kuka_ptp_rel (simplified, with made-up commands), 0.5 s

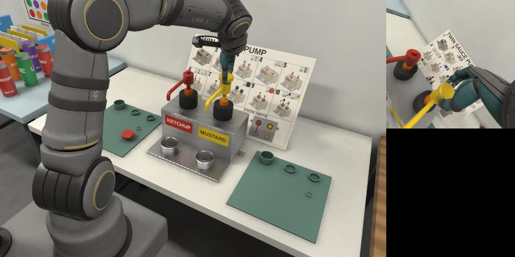R joints -14 15 -32 94 38 45 -51, 550 -51 250, 1 1 -100, 97 26 1, 35, tips 13 15 104, 20 62 105, 5 62 105. Torso joints 534. Base. Camera -136 -322 616, 70 38 -60, 49 -87 2

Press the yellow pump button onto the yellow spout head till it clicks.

PTP_REL {A1 0.55, A2 3.16, A3 -0.32, A4 -4.39, A5 -0.94, A6 3.69, A7 2.17}
GRIP(20.1)
